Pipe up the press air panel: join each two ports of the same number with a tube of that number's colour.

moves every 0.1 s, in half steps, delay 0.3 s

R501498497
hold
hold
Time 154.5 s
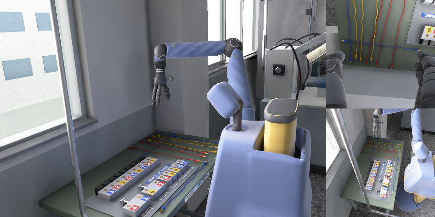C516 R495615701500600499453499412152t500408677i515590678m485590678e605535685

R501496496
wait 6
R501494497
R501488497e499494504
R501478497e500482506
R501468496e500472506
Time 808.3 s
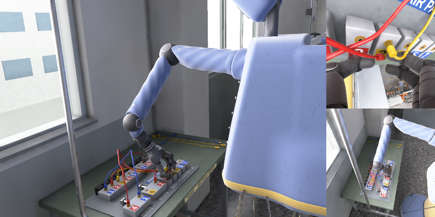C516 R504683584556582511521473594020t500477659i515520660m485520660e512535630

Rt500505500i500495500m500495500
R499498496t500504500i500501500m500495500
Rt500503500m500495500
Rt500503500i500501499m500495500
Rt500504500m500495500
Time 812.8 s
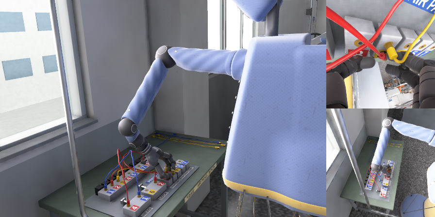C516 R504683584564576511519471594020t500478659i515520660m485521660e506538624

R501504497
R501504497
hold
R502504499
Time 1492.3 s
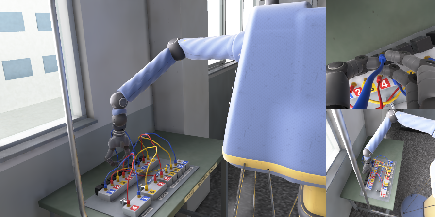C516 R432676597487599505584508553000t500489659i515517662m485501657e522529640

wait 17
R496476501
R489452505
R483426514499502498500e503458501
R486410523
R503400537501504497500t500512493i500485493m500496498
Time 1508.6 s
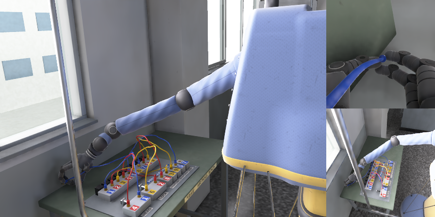C516 R367682575430568476439427469000t500490659i515517663m485500658e530594626

R535404510516490472500t500518487i500479488m500491494e458404513
R543404510516490470500t500520486i500477487m500490493e458406507
R549402510515490468500t500522483i500475485m500488491e458406498
R557402509515488466500e456406495
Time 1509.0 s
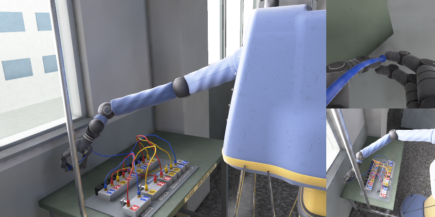C516 R374664578445581480430442458000t500490659i515517663m485499658e525575632

R562400510515488466500t500521484e457404488
R566404509515488466500t500520485m500489492e459408483
R566404509513488467500e461412481
R569420508511486469500e470428484
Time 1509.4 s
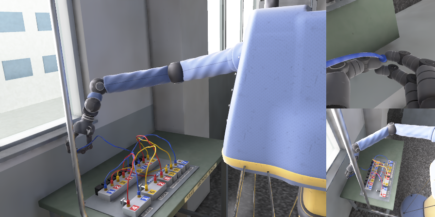C516 R387643581465593486424463446000t500492658i515517663m485499657e519556634

R566430505511484474500e480432489
R575434504509480476500e491408497
R587436502507474477500e504384505
R593432503506468479500e513378508
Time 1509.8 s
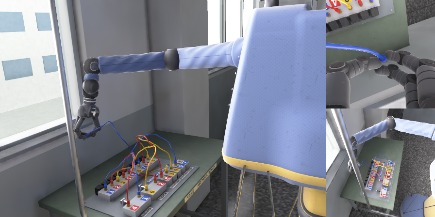C516 R402626584485599492425484436000t500492658i515517663m485499657e515538633

R604444503507462481500e522396510
R602448504505456484500e530394509
R605460507506448486500e535386506
R599466509505442488500e540380500
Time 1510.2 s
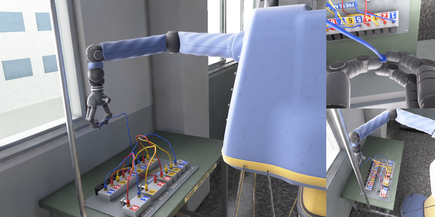C516 R423613585500600497441497419000t500492658i515517663m485499657e520513637

R595476508501438491500e544380495
R589484510500436494500e547406498
R588484513501434496500e552438511
R586490515501436496500e553468523
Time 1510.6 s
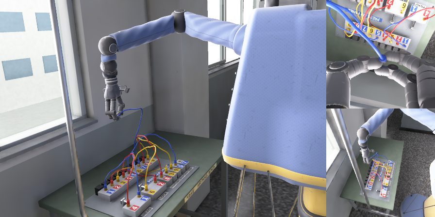C516 R445606588507600503480504402000t500492658i515517663m485499656e530487638

R583494518501438497500t500519487e555480529
R582500523499438498500e560486532
R586506528499436498500e568492536
R587512532501436497500e573500540
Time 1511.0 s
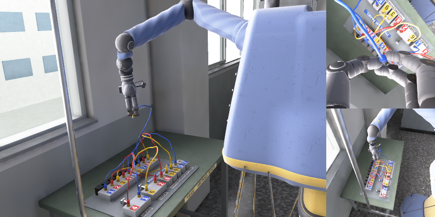C516 R464605593506600507530505405000t500492658i515517663m485498656e543477642

R587518538502438499500e581524550
R587524544500436500500
R586526547499438498500
R584534549501438497500i500474484
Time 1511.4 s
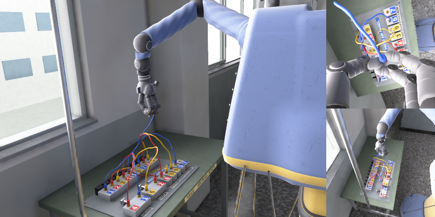C516 R483608601503599510572505431000t500492658i515517663m485498656e560477652

R576544550502438499500
R568558550503440501500e600570546
R558570553503444501500e595588544
R540562542502458499500e570570529
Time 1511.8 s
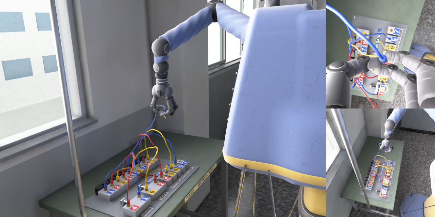C516 R501616613498599511596505472000t500492658i515517663m485498656e581485662

R516526518502482499500
R501500497
Rt500517489i500475484m500491494
Rt500514491i500478486m500493495
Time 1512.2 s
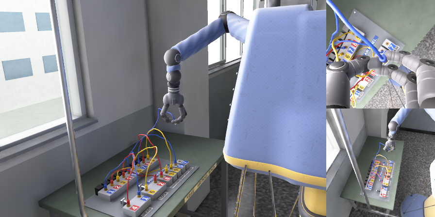C516 R510628622495599510600505502000t500492658i515517663m485498656e595498668

Rt500511494i500480488m500496497
Rt500508496i500483490m500498499
R503498501501500502500
Rt500508496m500498499
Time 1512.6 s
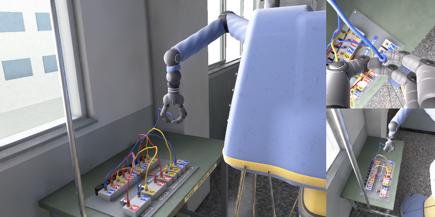C516 R510628621495599511600505502000t500492658i515517663m485498656e595497668

hold
hold
hold
hold
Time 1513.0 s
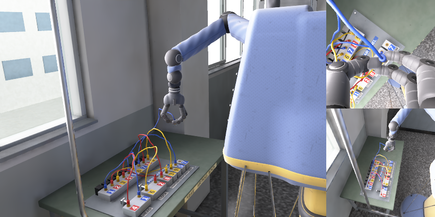C516 R510628622494599511600506502000t500491658i515517663m485499657e596498668

R501498497
hold
hold
hold
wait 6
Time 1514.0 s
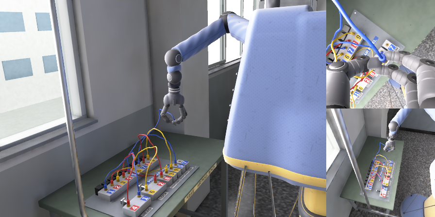C516 R510628622494599511600506502000t500491658i515517663m485499657e596498668

hold
hold
hold
hold
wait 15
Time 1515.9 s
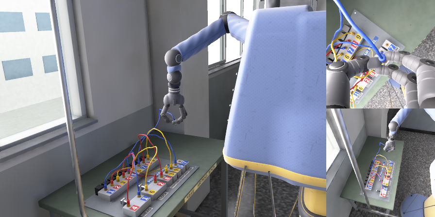C516 R510628622494599511600506502000t500491659i515516662m485499657e596498668

hold
hold
hold
hold
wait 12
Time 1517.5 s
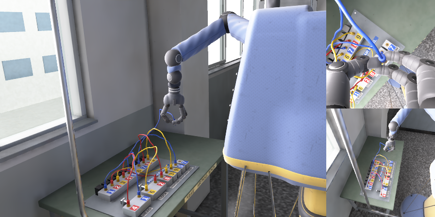C516 R510628622494599511600506502000t500491659i515516662m485499658e596498668

hold
hold
hold
hold
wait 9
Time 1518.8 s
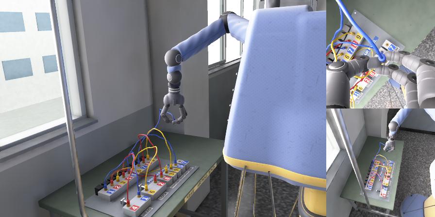C516 R510628622494599511600506502000t500490659i515516662m485499658e596498668

hold
hold
hold
hold
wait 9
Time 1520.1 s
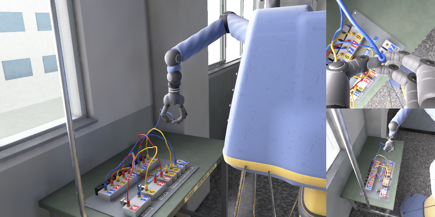C516 R510628622494599511600506502000t500490659i515516662m485499658e596498668

hold
hold
hold
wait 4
Rt500510494i500485492
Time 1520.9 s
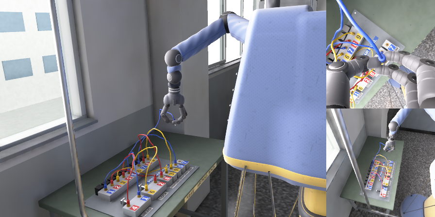C516 R510628622494599511600506502000t500490659i515516662m485500658e596498668

hold
R503504497500506500500
R509520501500516500500
R514536506501528502500
R520552511503540501500e510560514
R523562512503548501500e507568515
R520566511503548501500e500552508
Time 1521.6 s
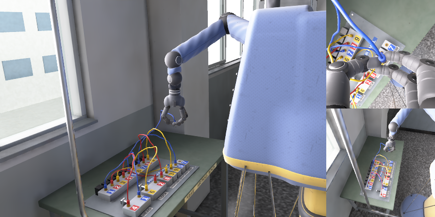C516 R511633623495599511599506490000t500490659i515516662m485500658e596501669

R516564505503546503500t500512492i500483491m500495496e493540504
R515560500503544501500t500514491i500482490m500493496e490540503
R511558496501542502500t500516489i500480489m500492494e490544503
R510562497501538502500t500518487i500478487m500490493e500566506
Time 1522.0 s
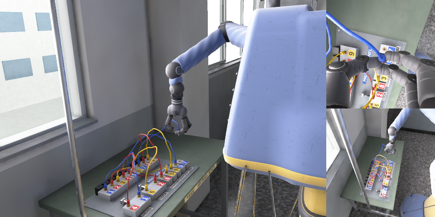C516 R515648626498599514589508455000t500490659i515516662m485500658e594513670

R507556496501536502500t500520486i500477486m500489492e499558504
R509554495501532502500t500521485i500476485
R505536496503522501500t500518487i500477487m500491493
R499510498t500516489i500479488m500492494
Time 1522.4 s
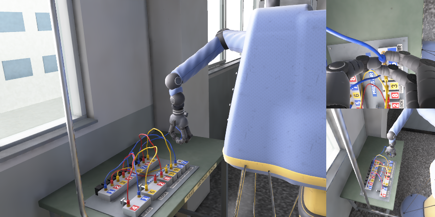C516 R517662626502599514571508430000t500491658i515516662m485499657e591524671

Rt500514491i500481490m500494496
R503496495t500511494i500483492m500496498
Rt500509495i500485493m500498499
Ri500485492m500498498
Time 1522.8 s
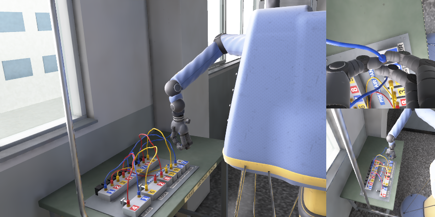C516 R518667626503599515564509424000t500491658i515516662m485499657e589527671

hold
R499496496
hold
hold
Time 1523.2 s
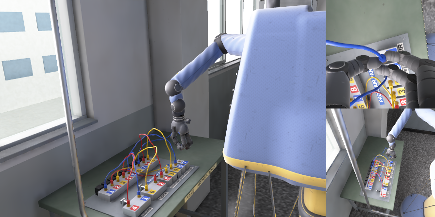C516 R518667625503599515564510424000t500491659i515516662m485499658e589527671

hold
hold
R502516506505506496500
R505536515512510490500
R506546519514510485500
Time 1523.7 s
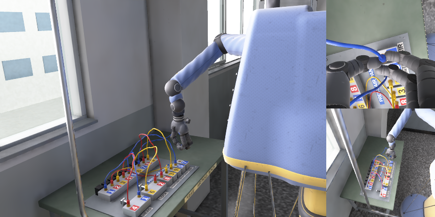C516 R518667625503599515564510424000t500491659i515516662m485500658e589527671

R506548519516510485500t500511493i500484492m500496497
R505542511512508490500t500513491i500482490m500494496e450524486
R505530503t500515490i500480490m500493495e477518493
R502514499t500517488i500479488m500491494e495510497
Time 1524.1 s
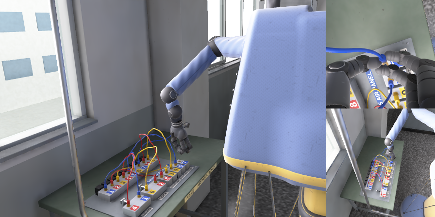C516 R519677630513596523559511420000t500491659i515516662m485500658e575532668

R503502497e503508501
Rt500513491i500482490m500494496
Rt500510494i500485492m500497498
Rt500509494
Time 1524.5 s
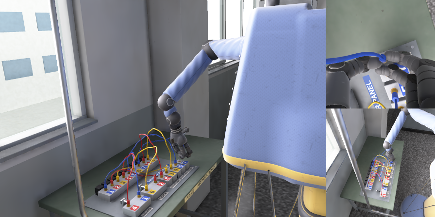C516 R519681631515596525558512419000t500491659i515516662m485499657e572534667

hold
R501498497t500510494m500497498
hold
hold
hold
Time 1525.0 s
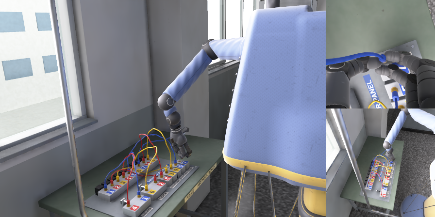C516 R519682631515596525558512419000t500491659i515516662m485499658e572534667

hold
hold
hold
hold
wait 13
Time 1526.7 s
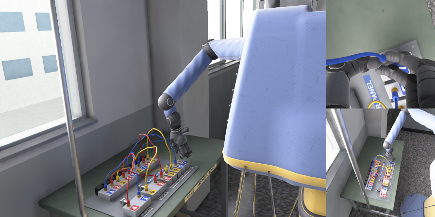C516 R519682631515596525558512419000t500491659i515516662m485499658e572535667

R500502494t500509494i500486493m500498498
R500508492t500509495
R500508492t500508495i500487494m500498499
R498504492m500499499
R498500492
R498498492
R497496490
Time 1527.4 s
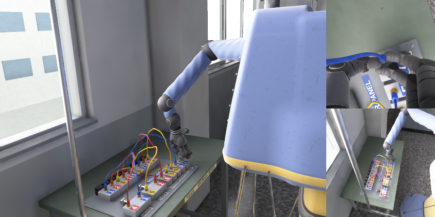C516 R519684629515596525558512419000t500490659i515516662m485500658e570536666

R497496490499500503500
R497496490497500503500i500488494
R498494492496500501500t500508495
R498494492495500504500
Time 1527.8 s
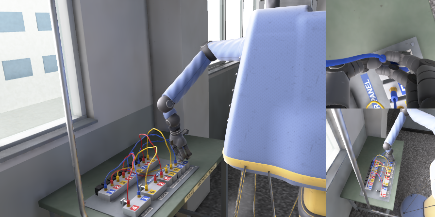C516 R518684628515596525558512419000t500490659i515516662m485500658e570536666

R496496493495500504500
R498496494
Ri500487494m500498499
Rt500510494i500485493m500497498
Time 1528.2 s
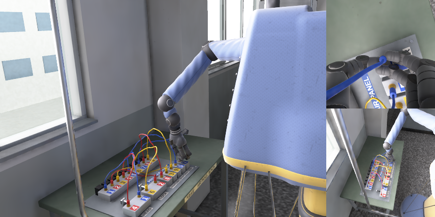C516 R518684627513597522558510419000t500490659i515517663m485500658e573536667

Rt500511493i500484492m500496498
Rt500515490i500481490m500493496
R501496496498500501500t500520485i500476486m500489492
R501496496496500501500t500521484i500475485m500488491
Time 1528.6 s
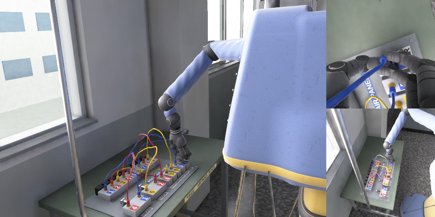C516 R518684627513597521558510419000t500490659i515517663m485500658e573536667

R499496496492500502500
R498494494489500505500t500521484
R498494494487500506500
R498494494487502504500
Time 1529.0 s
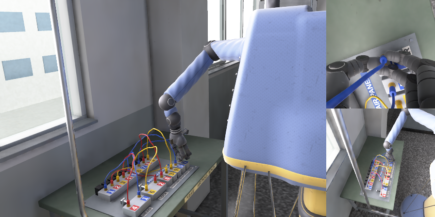C516 R518684627512598518558508419000t500490659i515517663m485498657e576536668

R498494494487502504500
R498496494489500505500t500519485i500485491m500488492
R499496498t500518487i500490495m500486492
R502496499496500501500
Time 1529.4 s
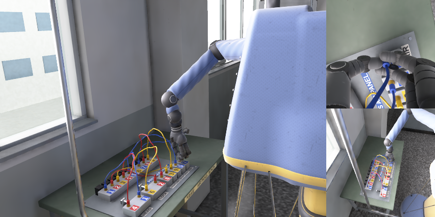C516 R517683627509599509557502418000t500494657i515502655m485500657e584536670

R502494499
R502492499t500519486
R501488497i500489494
R501484496t500516488i500491495m500488493
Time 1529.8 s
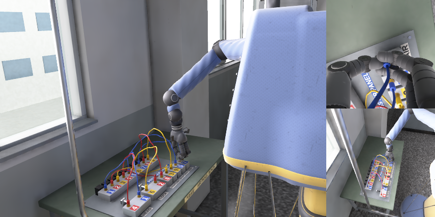C516 R517683627508600505558500418000t500495657i515502656m485500657e587536670

R497482490t500513490i500494496m500490495e493490498
R496482487
R496488489
hold
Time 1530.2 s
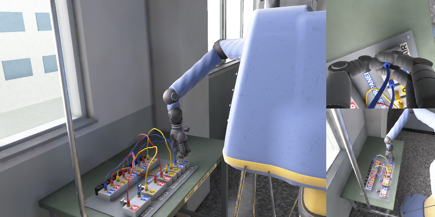C516 R517680626507600505558500418000t500495658i515502657m485500657e587534670

hold
Ri500493496
hold
R499496498495500504500
R497496499490500507500
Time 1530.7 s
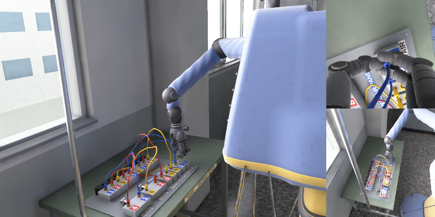C516 R517679625508600505557500418000t500495658i515503657m485501658e587533670

R499498498486502509500t500515489m500489494
R497498499485502511500t500514490m500490495
R497498499485500511500t500515489m500489494
R497498499485500511500t500517488i500491495m500487493
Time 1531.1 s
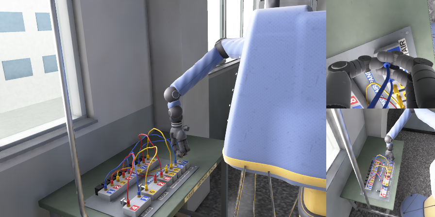C516 R516679625504600498557497418000t500495658i515503657m485501658e593534671

R497498499485500511500t500516488m500488493
R497498499485500511500t500517487
R497496499485502511500t500515489i500492495m500489494
R498496501485502511500t500517487i500490494m500487493
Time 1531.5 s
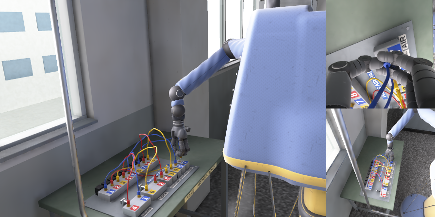C516 R515679625496599487558491419000t500495658i515503657m485501658e604536672

R497498499485500511500t500516487i500491494
R497498499485500511500t500517487i500490494
R497498499486500510500t500515489i500492495m500489494e529502499
R500498500488500508500t500517487i500490494m500487492
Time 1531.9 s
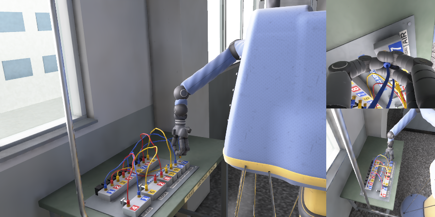C516 R514679625488596475558486420000t500495658i515503657m485501658e613537672

R500496500493500504500i500491494
R499496498497502503500t500514490i500493496m500490495
hold
hold
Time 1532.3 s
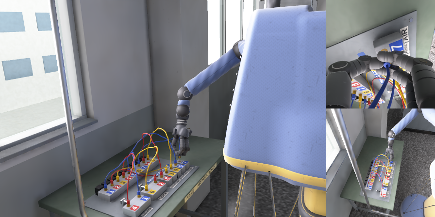C516 R514679625484593467559482421000t500495658i515503657m485501658e618538672

hold
hold
hold
R503498497
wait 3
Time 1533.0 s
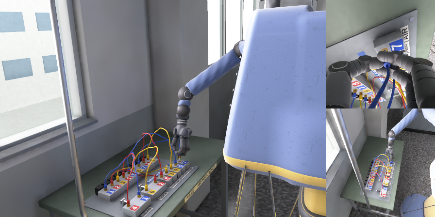C516 R513679625483593467559482421000t500495658i515503657m485501658e619538672

R501502497504500499500
R501506497506500500500
R501506496504500501500
R501504497502500499500
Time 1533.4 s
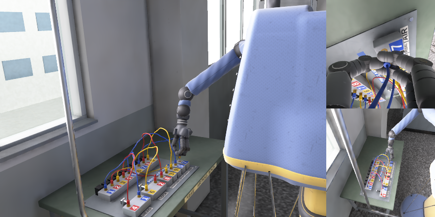C516 R514680625483593467559483421000t500495658i515503657m485501658e618538672

R501500497
R501498497
hold
hold
